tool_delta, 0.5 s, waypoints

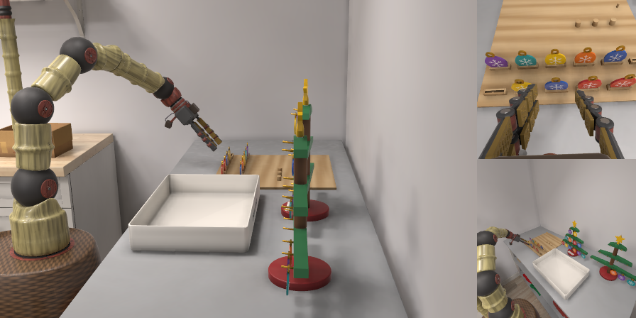R -107 471 1969, 64 76 -6, -10 0 -99, 56. Base. Camera 1410, -1 26 97, 100 3 0

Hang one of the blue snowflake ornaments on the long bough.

R490500568500500500500
